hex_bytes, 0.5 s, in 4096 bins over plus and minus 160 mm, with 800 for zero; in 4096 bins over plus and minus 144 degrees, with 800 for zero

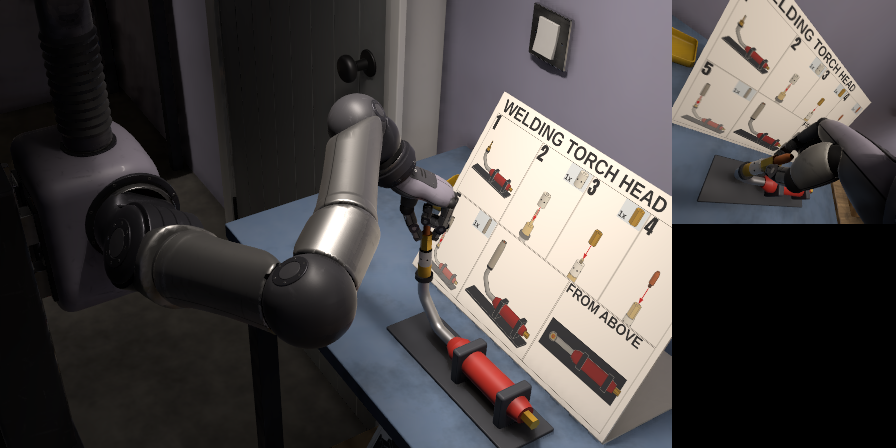R 114 718 981, -2 100 2, 100 2 3, 3, tips 13 29 104, 13 50 105, 6 38 53, -9 36 47. Base. Camera 894, 0 58 81, 100 1 0

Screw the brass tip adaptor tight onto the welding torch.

8057F58077FC7FDB5CFFF80F7F980380A7EA7EF80080080080080D801800800800
